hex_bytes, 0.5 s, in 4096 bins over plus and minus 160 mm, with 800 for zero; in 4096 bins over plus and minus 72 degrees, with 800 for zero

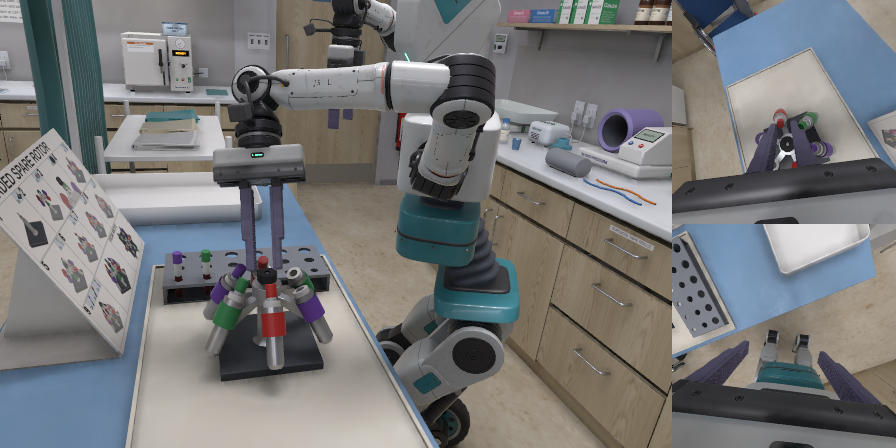R 24 205 1198, 0 100 0, 26 0 97, 128. L -84 320 642, 11 86 -50, -99 12 -3, 25. Base. Camera 486, 2 37 93, 100 -6 0

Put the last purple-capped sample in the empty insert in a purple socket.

800800800800800800000503C095CD69F75BB38CD2800800800
